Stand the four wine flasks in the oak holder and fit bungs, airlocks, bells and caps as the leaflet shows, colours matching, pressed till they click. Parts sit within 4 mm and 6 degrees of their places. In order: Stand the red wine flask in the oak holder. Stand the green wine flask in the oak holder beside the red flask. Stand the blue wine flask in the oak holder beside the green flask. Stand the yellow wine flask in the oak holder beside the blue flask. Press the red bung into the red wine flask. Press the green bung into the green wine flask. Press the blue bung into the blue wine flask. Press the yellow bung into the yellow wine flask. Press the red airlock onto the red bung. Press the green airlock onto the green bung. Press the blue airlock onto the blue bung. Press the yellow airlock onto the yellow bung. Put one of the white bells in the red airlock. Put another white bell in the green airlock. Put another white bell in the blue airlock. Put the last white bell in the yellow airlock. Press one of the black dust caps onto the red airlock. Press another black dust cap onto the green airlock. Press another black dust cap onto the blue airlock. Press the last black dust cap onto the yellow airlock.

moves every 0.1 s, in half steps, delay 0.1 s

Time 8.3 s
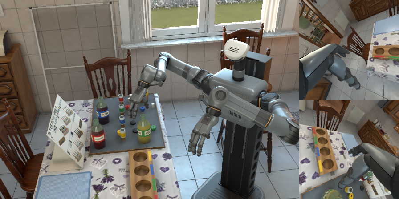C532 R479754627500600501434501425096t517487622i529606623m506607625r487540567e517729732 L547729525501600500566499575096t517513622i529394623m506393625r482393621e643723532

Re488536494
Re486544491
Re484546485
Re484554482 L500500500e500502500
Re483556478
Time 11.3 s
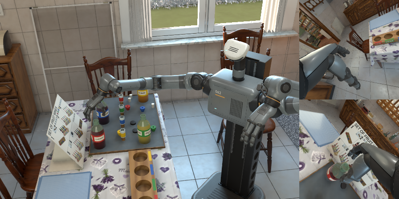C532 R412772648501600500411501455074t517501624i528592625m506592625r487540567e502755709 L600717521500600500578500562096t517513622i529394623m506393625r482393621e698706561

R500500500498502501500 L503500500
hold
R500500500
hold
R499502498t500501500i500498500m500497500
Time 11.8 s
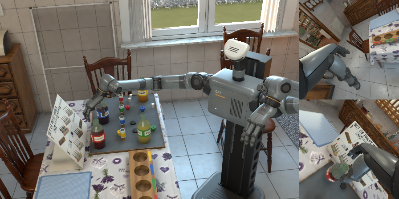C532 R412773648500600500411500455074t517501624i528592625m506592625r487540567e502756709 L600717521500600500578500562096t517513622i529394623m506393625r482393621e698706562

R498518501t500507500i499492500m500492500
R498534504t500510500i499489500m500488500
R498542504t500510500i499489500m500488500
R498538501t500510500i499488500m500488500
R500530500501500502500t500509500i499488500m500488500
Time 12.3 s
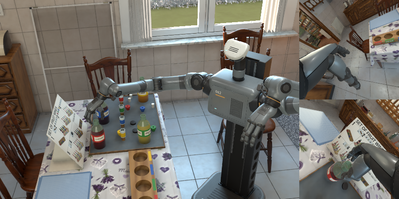C532 R412781648500600500411500455047t517513624i526577625m506576625r487540567e503759709 L600717521500600500578500562096t517513622i529394623m506393625r482393621e698706562

R500518500t500509500i499488500m500488500
R500508500t500510500i499487500m500488500
Rt500511500i499488500m500500499
Rt500503499i500498499m500499499
Rt501514496i499493497m500492497r500500498
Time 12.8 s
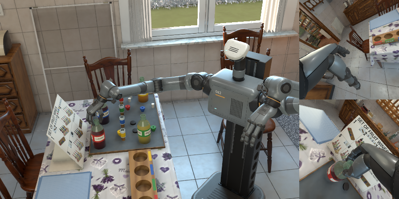C532 R411783648499600500411499455028t517522624i525566626m506568625r487540567e504760709 L600717521500600500578500562096t517513622i529394623m506393625r482393621e698706562

Rt503526491i499485494m500484494r500500497
Rt504535487i498480493m500481492r500500497
Rr500500497
Rr500500497
Rt503533487r500500497
Rr500500497
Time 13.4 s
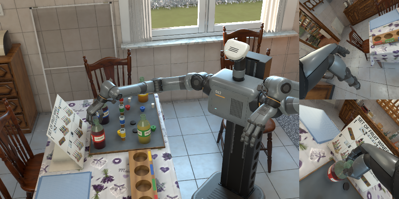C532 R412783648500600500411500455024t517525623i525564625m506566624r487540562e504760710 L600717521500600500578500562096t517513622i529394623m506393625r482393621e698706562

R502498499
R505488494500498500500r500501497
R511478482t503530489i499483494m500483493
R524470459500494500500t503531489m500482493r500501498
R537464437500490500500t504533487i499482493m500481492r500501499
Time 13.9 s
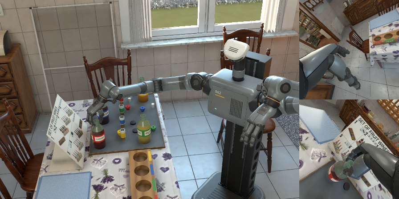C532 R413782645500600500411500454024t517524623i525564625m506566625r487541558e503760709 L600717521500600500578500562096t517513622i529394623m506393625r482393621e698707562

R549460416500486500500r500501499
R555462403500484500500r500501499
R559464398498482501500
R559470398498482501500
R557470397500480500500
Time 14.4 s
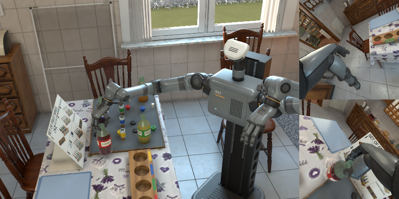C532 R426775621500600500419500442024t517524623i525564625m506566625r486542557e499760698 L600717521500600500578500562096t517513622i529394623m506393625r482393621e698706562

R556470398499478498500
R556468398499478498500
R555470396500480500500
R556474395498478501500
R557478397498478501500
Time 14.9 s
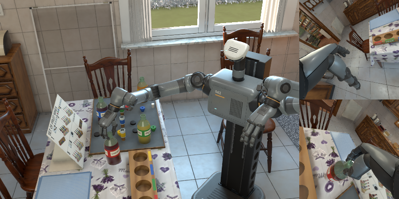C532 R441769592501600501432501427024t517524623i525564625m506566625r486542556e496759680 L600717521500600500578500562096t517513622i529394623m506393625r482393621e698706562

R560484400498480501500
R567488399498480501500
R569492403500480500500
R571490404500480500500
R569490405498480501500
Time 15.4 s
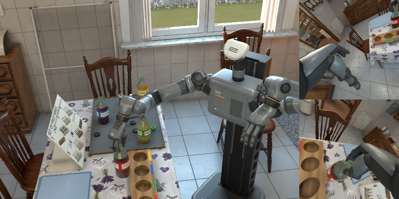C532 R457767565500600501447501415024t517524623i525564625m506566625r486542556e498757660 L600717521500600500578500562096t517513622i529394623m506393625r482393621e698706562

R569490405498482501500
R569492405500484500500e524480429
R569492408500486500500e527474432
R561492419498488501500
R554492432497490500500
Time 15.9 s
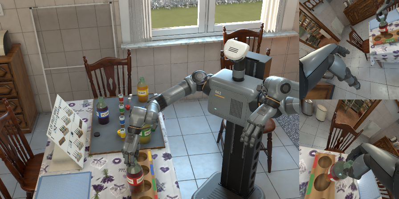C532 R475767539500600501461501408024t517524623i525564625m506566625r486542556e504752640 L600717521500600500578500562096t517513622i529394623m506393625r482393621e698706562

R541492449497494500500
R530494463498496501500
R521498472
R517500480500498500500
R510498490
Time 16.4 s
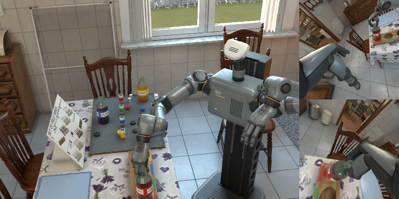C532 R484768526500600501465501406024t517524623i525564625m506566625r486542556e510749631 L600717521500600500578500562096t517513622i529394623m506393625r482393621e698706562

R506496498
R501494502
R500494503
hold
hold
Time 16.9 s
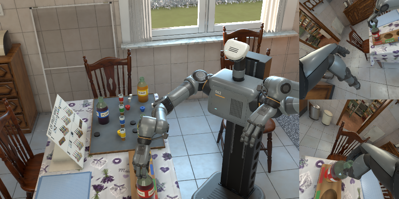C532 R484768525500600501466501406024t517524623i525564625m506566625r486542556e510749631 L600717521500600500578500562096t517513622i529394623m506393625r482393621e698706562

hold
hold
R502492503
R504490505
hold
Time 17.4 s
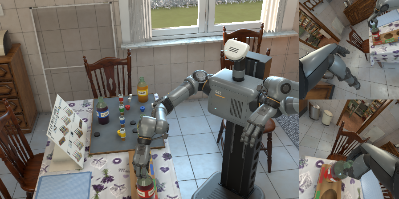C532 R484768525500600501466501406024t517524623i525564625m506566625r486542556e510749631 L600717521500600500578500562096t517513622i529394623m506393625r482393621e698706562

hold
hold
R498498501
R498504501
R497508500
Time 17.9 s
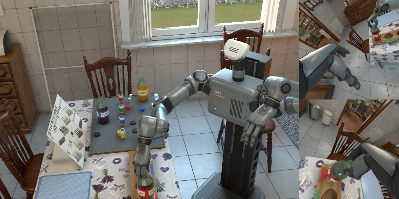C532 R484769525500600501466501406024t517524623i525564625m506566625r486542556e510750631 L600717521500600500578500562096t517513622i529394623m506393625r482393621e698706562

R497506500
R497506500
R498508501
R500516503
R501522502
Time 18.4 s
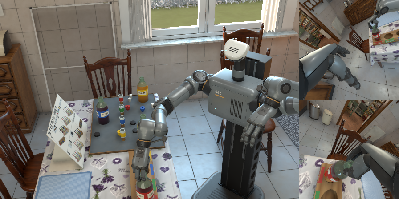C532 R483773525500600501466501406024t517524623i525564625m506566625r486542556e510752632 L600717521500600500578500562096t517513622i529394623m506393625r482393621e698706562

R501528502
R501528502
R505524504498500501500
R509516506497500502500
R506506505
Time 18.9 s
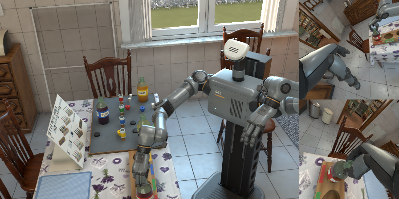C532 R484782525500600500466500406024t517524623i525564625m506566625r486542556e510757634 L600717521500600500578500562096t517513622i529394623m506393625r482393621e698706562

hold
hold
hold
R501500502500500500500t502517495i499491497m500490496
R502496503t500501500i500500501m500499500
R501496502t500499500i500501500m500501500
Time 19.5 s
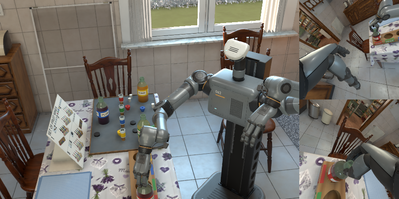C532 R484782525499600499466499406025t517523623i525564625m506566625r486542556e510757634 L600717521500600500578500562096t517513622i529394623m506393625r482393621e698706562

R501496502t500499500i500501500m500501500
R501494502t500499499i500501499m500502499
R501490502t500498500i500502500m500502500
R501472502t500494500i501509499m500508499r500499504
R500456503t500490500i501515499m500514499r500498506
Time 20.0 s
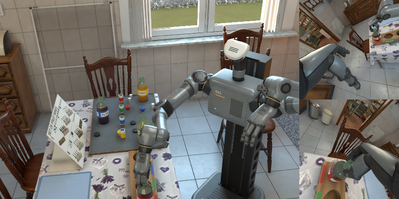C532 R484780526499600499466499406032t517521623i525568625m506570625r486542557e510756634 L600717521500600500578500562096t517513622i529394623m506393625r482393621e698706562

R492454509t500486501i502517500m500516500r500498507
R478462521500498500500t500485500i502516500m500515500r500499505
R457474542500496500500t500490500r500500504
R439484566500494500500
R428494584500492500500m500501500e461506567
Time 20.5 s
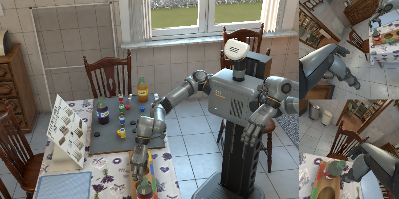C532 R478770532499600499468499405072t516503623i528591624m506591624r487540566e505754639 L601717521500600500578500562096t517513622i529394623m506393625r482393621e698706562

R425498594500490500500
R431502602502490499500
R441504605502490499500
R450504610502488499500
R459504616502488499500
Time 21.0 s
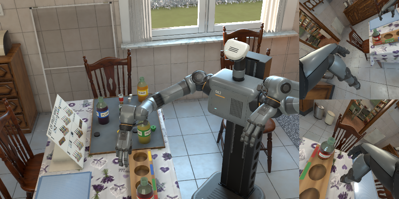C532 R460770559499600499476498403073t516502623i528591624m506592625r487540566e497757662 L600717521500600500578500562096t517513622i529394623m506393625r482393621e698706562

R472502619502490499500
R486502621502488499500
R497500620502488499500
R509500621500488497500
R519498621500490497500
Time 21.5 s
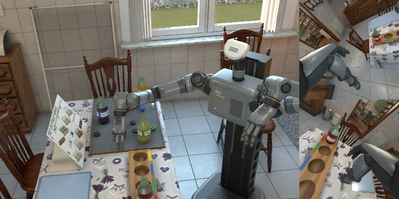C532 R456771591498600499487498401073t516502623i528591624m506592625r487540566e497761690 L600717521500600500578500562096t517513622i529394623m506393625r482393621e698706562

R527498620503490498500
R534496615503490498500
R538496614500490497500
R543498613500490497500
R545498614503490498500
